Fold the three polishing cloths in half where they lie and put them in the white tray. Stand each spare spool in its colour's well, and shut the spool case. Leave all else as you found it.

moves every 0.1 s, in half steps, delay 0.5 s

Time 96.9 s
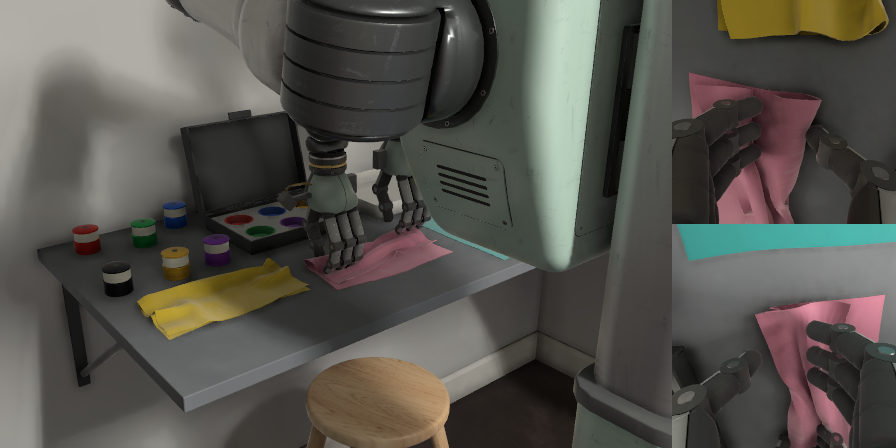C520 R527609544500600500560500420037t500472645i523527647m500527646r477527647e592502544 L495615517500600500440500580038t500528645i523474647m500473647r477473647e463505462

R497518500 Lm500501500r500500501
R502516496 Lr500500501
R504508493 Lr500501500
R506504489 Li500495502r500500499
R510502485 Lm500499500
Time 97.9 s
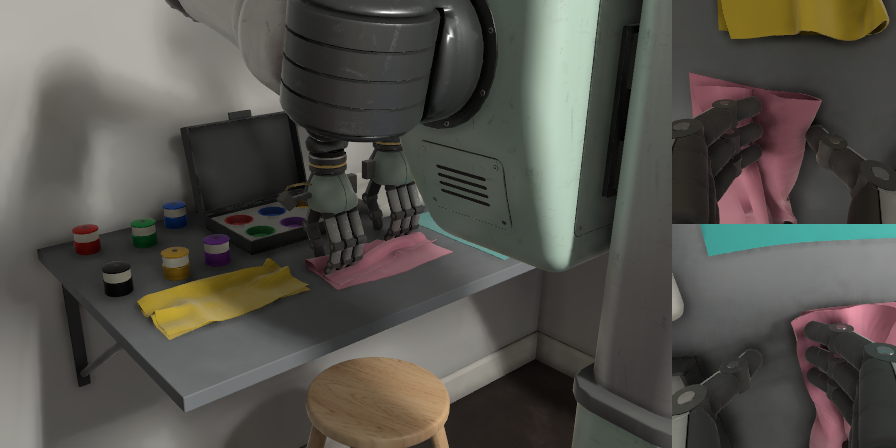C520 R523615549500600500560500420036t500472645i523525646m500526647r477527647e587505544 L495615517500600500440500580036t500528645i523473647m500474647r477474646e463505462

R515502481
R512502483i500503501
R509502486
R504502490
Ri500504501 Lr500501500
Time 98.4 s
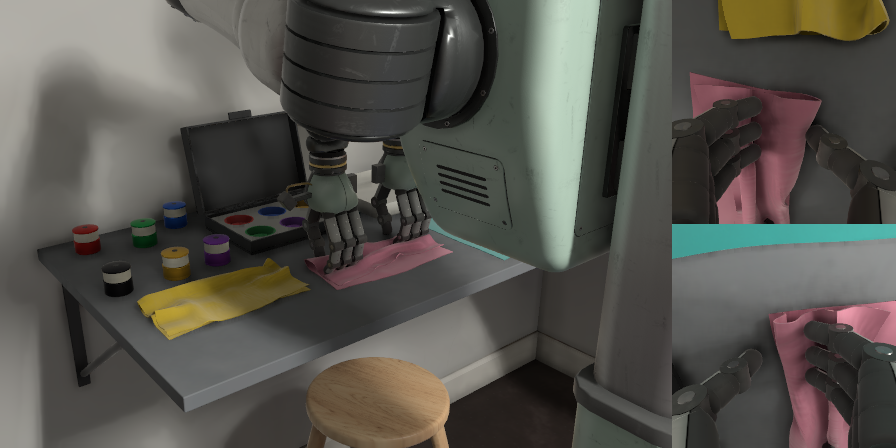C520 R527615543500600500560500420037t500472645i523525646m500526647r477526647e590505544 L495615517500600500440500580037t500528645i523473647m500473647r477473647e463505462

hold
hold
R500504497499500499500 L502506496497500497500i500496501
R500506497496500496500 L502506496496500496500
R500506497493500496500 L500508497494500494500
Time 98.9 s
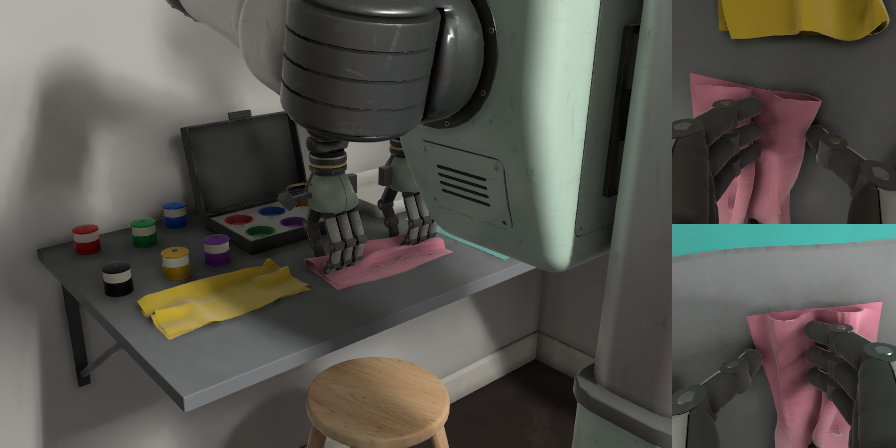C520 R529615540500600500560500420037t500472645i523526647m500526647r477526647e593505545 L495615517500600500440500580037t500528645i523473647m500473647r477473647e463505462

R500506497493500496500 L500508497494500494500
Ri500505501
Lt500501500m500501500
hold
Ri500502500 Li500499501
Rt500501501i500499500m500498500r500498500 Lt500499500i500501500m500502500r500502500
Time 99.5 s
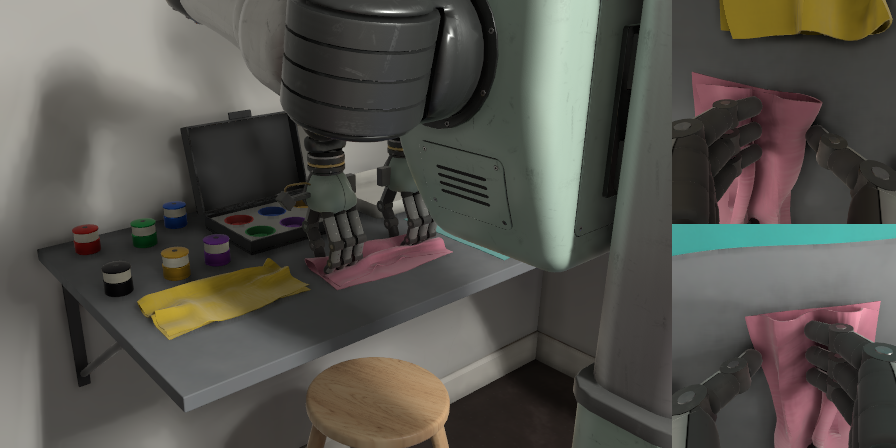C520 R529616540502600497560496420037t500472645i523526647m500526647r477526647e591505545 L495615517502600497440504580037t500528645i523473647m500473647r477474646e463506462

R501506499t500504500i500494499m500495500r500495500 Lt500496500i500506500m500505500r500505500
R500506500i500494500m500495500 L500508497m500505500
Rt500505500i500494500m500495500r500495500 Li500506499m500505500r500505500
R500506500t500505500i500495500m500495500r500495500 L500508497t500496500i500507499m500505500r500505500
Ri500494500m500495500r500495500 L500508497t500496500m500505500r500505500
Rt500505500i500494500m500495500r500495500 Lt500496500i500505500m500505500r500505500
R500506497t500505500i500494500m500495500r500495500 L500506497t500496500i500505500m500505500r500505500
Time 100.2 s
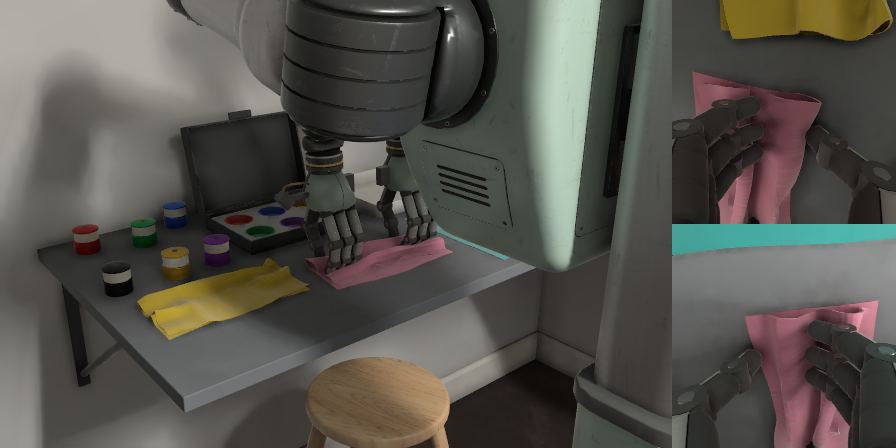C520 R529615540503600496560495420035t500472645i523527647m500525647r477524647e591505544 L495615517503600496440505580034t500528645i523472647m500476647r477476646e463506462

R500506500t500506500i500494500m500495500r500495500 Lt500496500i500505500m500505500r500505500
Ri500494500m500495500r500495500 L500506497t500495500i500505500m500505500r500505500
R500506497t500506500i500494500m500495500r500495500 L500506497t500495500i500505500m500505500r500505500
R500506497t500507499i500493499m500495500r500495500 Lt500495500i500505500m500505500r500505500
Ri500493499m500495500r500495500 L500506497t500494500i500506500m500506500r500505500
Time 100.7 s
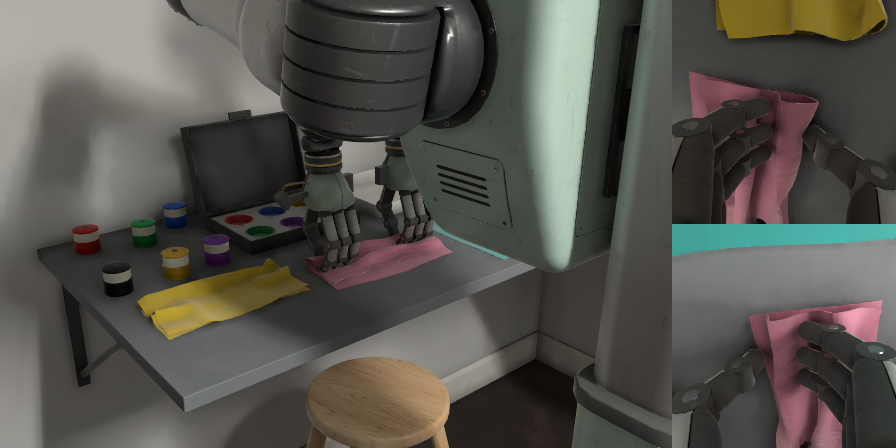C520 R529615541503600496560495420025t500475645i523520647m500517647r477517647e590505544 L495615517503600496440505580024t500525645i523480647m500483647r477483647e463506462

R501506499t500507500i500494500m500494500r500495500 Li500506500m500506500r500505500
R500504500t500506500i500495500m500494500r500494500 L500508497t500494500i500506500m500506500r500505500
Rt500506500i500494500m500494500r500494500 Lt500493500i500506500m500506500r500505500
Rt500507499i500494499m500494499r500494499 Lt500493499i500506499m500506499r500506500
Rt500508499i500494500m500496499 Lt500492499i500507500m500503499
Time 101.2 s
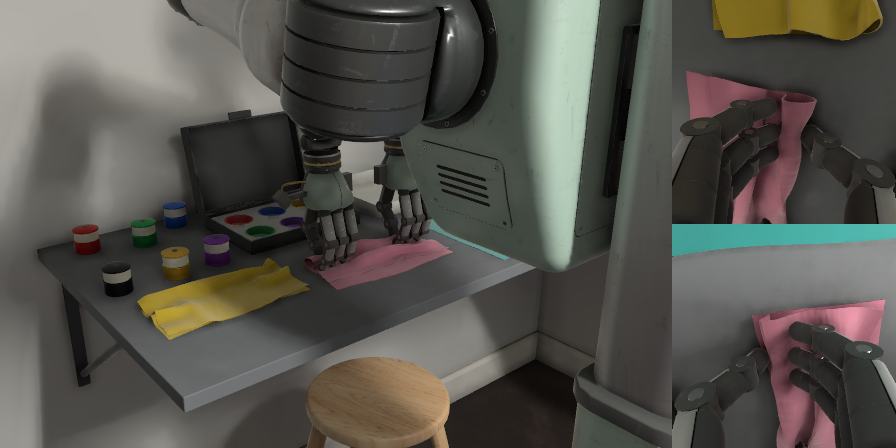C520 R528615542503600496560495420013t500479646i523512647m500510647r477510647e590505544 L495615518503600496440505580015t500523645i523486647m500490647r477490647e463506462

Rt500504498i500499499m500496498r500498499 Lt500492499i500506500
Rt500512494i500495497m500491496r500494497 Lt500496499i500501500m500504499
Rt500521490i500491495m500486494r500489495 Lt500488495i500506497m500509497r500507497
Rt500526486i500488494m500483492r500486493 Lt500480490i500511494m500514494r500511494
Ri500491496 Lt500475487i500513494m500517492r500513493
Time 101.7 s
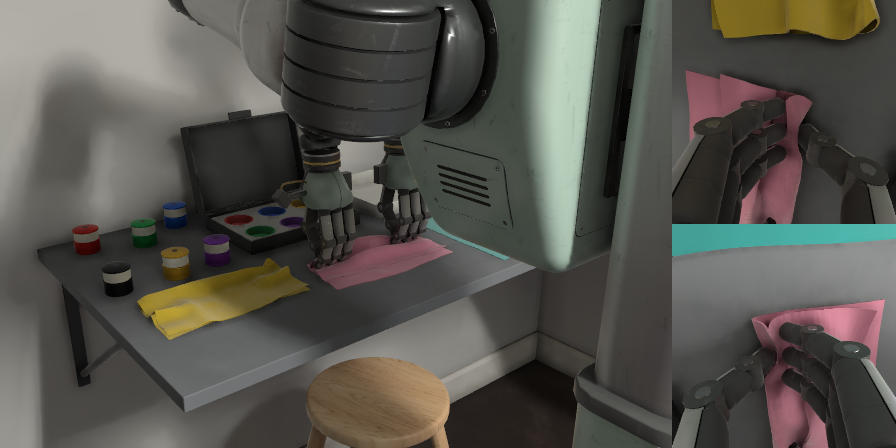C520 R529615542503600495560494420005t500484646i523505647m500506648r477503647e590505544 L494615518503600496440505580006t500519646i523493647m500495648r477497647e464506462

Rt500523488r500494497
Rr500496498 Li500509495
hold
hold
hold
